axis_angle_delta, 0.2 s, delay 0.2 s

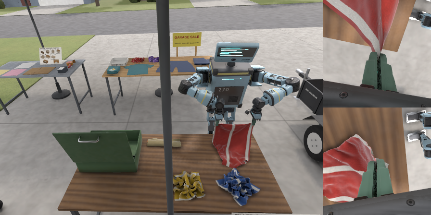R 401 -152 188, 0 0 -100, -100 -1 0, 3. L 401 151 188, 0 1 -100, -100 1 0, 3. Base. Camera 1730 -520 1265, -83 -6 -56, -4 100 -5

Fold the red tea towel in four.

right position: 0.7 0.4 9.3; rotation: -0.60 0.30 -0.74 0.6; gripper: 0.2
left position: 0.7 0.3 9.3; rotation: 0.53 0.85 0.07 0.2; gripper: 0.0
